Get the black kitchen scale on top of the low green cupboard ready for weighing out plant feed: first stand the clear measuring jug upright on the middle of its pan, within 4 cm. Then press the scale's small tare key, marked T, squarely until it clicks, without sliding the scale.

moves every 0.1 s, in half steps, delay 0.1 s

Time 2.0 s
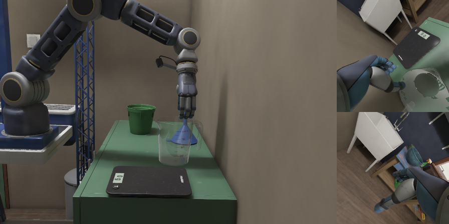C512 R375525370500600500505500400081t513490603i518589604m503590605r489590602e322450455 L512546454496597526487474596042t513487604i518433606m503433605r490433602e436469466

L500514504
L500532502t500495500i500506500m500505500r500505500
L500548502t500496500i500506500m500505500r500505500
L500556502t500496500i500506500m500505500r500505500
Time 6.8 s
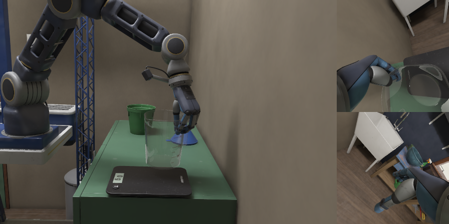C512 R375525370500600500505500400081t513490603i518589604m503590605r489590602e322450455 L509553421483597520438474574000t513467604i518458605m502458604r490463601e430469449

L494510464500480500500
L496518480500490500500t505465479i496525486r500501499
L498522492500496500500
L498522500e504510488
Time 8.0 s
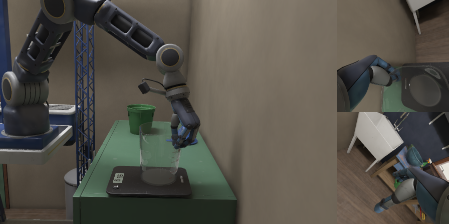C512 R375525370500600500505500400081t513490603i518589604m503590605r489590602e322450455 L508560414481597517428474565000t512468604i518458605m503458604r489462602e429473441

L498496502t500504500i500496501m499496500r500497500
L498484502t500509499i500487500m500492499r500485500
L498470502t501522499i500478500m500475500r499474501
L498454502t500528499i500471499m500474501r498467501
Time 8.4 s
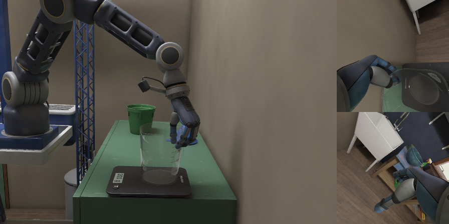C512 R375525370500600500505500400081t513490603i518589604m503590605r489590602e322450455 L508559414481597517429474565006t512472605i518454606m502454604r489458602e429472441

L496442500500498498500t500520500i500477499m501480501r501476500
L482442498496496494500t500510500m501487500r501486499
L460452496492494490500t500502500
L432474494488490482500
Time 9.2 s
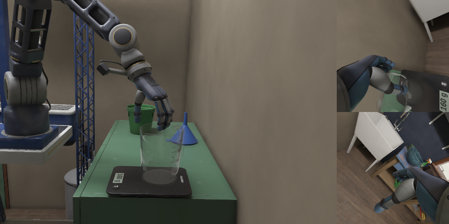C512 R375525370500600500505500400081t513490603i518589604m503590605r489590602e322450455 L487545410500600502418499557060t513497604i518424605m503425605r489424602e406456451

L416504492486486478500
L442502496490490486500
L464500498494496492500
L484500502496498496500
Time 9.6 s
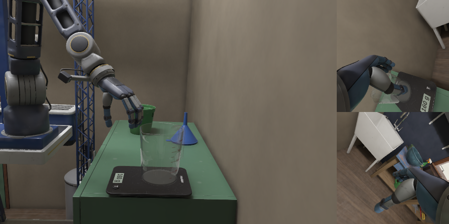C512 R375525370500600500505500400081t513490603i518589604m503590605r489590602e322450455 L472546408514599492414516548060t513497604i518424605m503425605r489424602e394451461

L494500502
hold
hold
hold
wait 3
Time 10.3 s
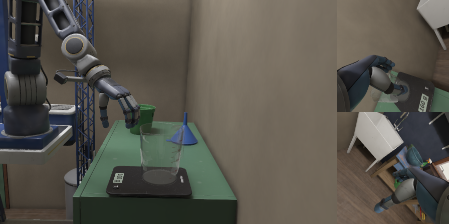C512 R375525370500600500505500400081t513490603i518589604m503590605r489590602e322450455 L470546408515598491414517548060t513497604i518424605m503425605r489424602e394450462

Lt504498501i500497500m500499500
Lt527483500i500490498m500491501r500496500
Lt545461489i502471489m500474498r499487499
Lt543442473i503465483m501462492r498473494
Lt517434461i503472484m501461484r497461482
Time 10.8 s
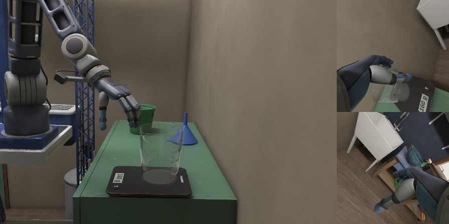C512 R375525370500600500505500400081t513490603i518589604m503590605r489590602e322450455 L470546408515598491414517548056t547476602i519406600m503408606r489416602e394450462

Lt492447466i502485489m501471483r497468482
Lt484468478i501492493m500485488
Lt488488493i500499499m500495495
Lt496503504i495517513m499518512r500505505
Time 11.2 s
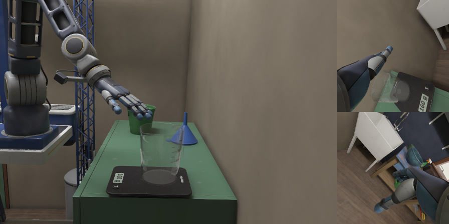C512 R375525370500600500505500400081t513490603i518589604m503590605r489590602e322450455 L470546408515598491414517548024t551415563i522383586m504373588r486380584e394450462

Lt495517511i492546523m499561515r502539518
Lt488529511i493567518m501585488r505576503
Lt477537503i498560507m502570464r506577471
Lt476533496i501537498m503534460r504549455
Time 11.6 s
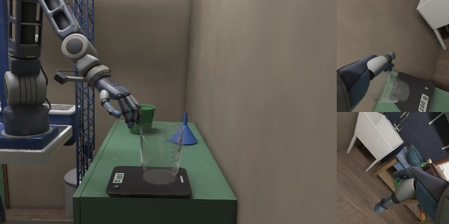C512 R375525370500600500505500400081t513490603i518589604m503590605r489590602e322450455 L470546408515598491414517548000t541433574i513434608m503446595r489436599e394450462

Lt481524495
Lt490512497i500502500m500501493
Lt494505498m500500497r500500496
L500506502t498502498i500501500m500500499
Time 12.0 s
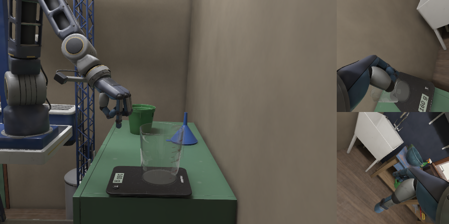C512 R375525370500600500505500400081t513490603i518589604m503590605r489590602e322450455 L470546408515598491414517548000t520461569i514457606m505463563r492466557e394450462

L500516502i500503499
L500536502t499501499
L500560502
L498582502e568524472
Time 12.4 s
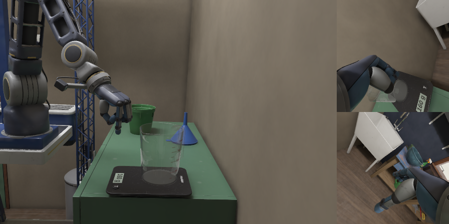C512 R375525370500600500505500400081t513490603i518589604m503590605r489590602e322450455 L471552408515598492414517548000t518463568i514460605m505463563r492466556e397451461

L498592500e580532466
L498594500
L498590500
L498578502
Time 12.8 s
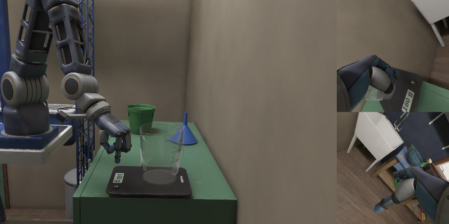C512 R375525370500600500505500400081t513490603i518589604m503590605r489590602e322450455 L470572407515599492414517548000t518463568i514460605m505463563r492466556e413457454

L500560502
L500542502
L500528502
L500518502
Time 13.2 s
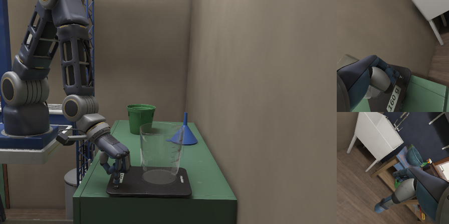C512 R375525370500600500505500400081t513490603i518589604m503590605r489590602e322450455 L470584408515599491414517548000t518463568i514460605m505463563r492466556e424466447

L500516502
L500510502
L498508502i500499500
Li500499500
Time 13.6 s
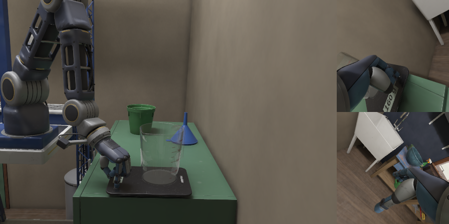C512 R375525370500600500505500400081t513490603i518589604m503590605r489590602e322450455 L471586407516598491414518548000t518463568i515461604m505463563r492466556e426468446

Li500499500
Li500499501
L496500504i500498501
L494488504
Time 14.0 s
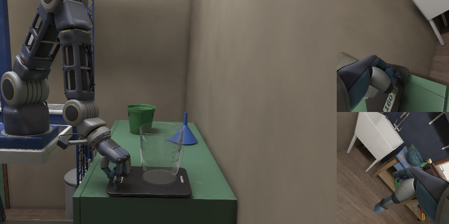C512 R375525370500600500505500400081t513490603i518589604m503590605r489590602e322450455 L471586407516598491414518548000t518463568i515462604m505463563r492466556e426468446

L496466502i500499500
L494442500i499499500
L484424500i499500500
L472412496i500502500
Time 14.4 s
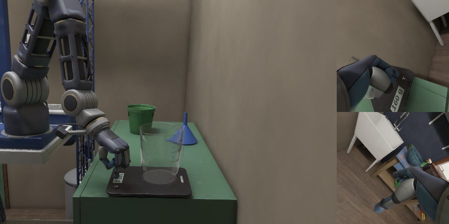C512 R375525370500600500505500400081t513490603i518589604m503590605r489590602e322450455 L470578407515598491414517548000t518463568i514460604m505463563r492466556e421463449

L460404494
L454400494i500501500
L456406494i500499500
L462418494
